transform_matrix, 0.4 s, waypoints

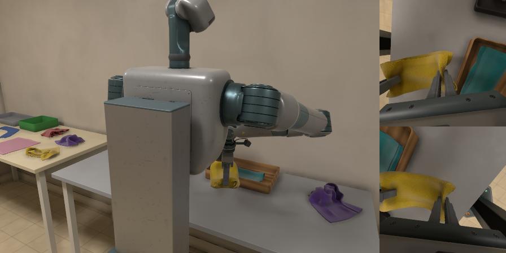R 398 -42 943, 10 5 -99, -92 -38 -11, 11. L 560 27 945, -11 -5 -99, 92 37 -12, 10. Base. Camera -666 -417 1532, 85 45 -28, 47 -88 1
right matrix: 0.378 -0.920 0.103 0.398 -0.926 -0.376 0.046 -0.042 -0.003 -0.113 -0.994 0.943; gripper: 0.011
left matrix: -0.374 0.920 -0.113 0.560 0.927 0.371 -0.052 0.027 -0.006 -0.124 -0.992 0.945; gripper: 0.010
base: 0.000 0.000 0.000

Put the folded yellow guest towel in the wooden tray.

right matrix: 0.772 -0.631 0.071 0.518 -0.635 -0.767 0.090 -0.071 -0.002 -0.115 -0.993 0.953; gripper: 0.006
left matrix: -0.772 0.630 -0.079 0.634 0.635 0.767 -0.093 0.067 0.002 -0.122 -0.993 0.954; gripper: 0.005
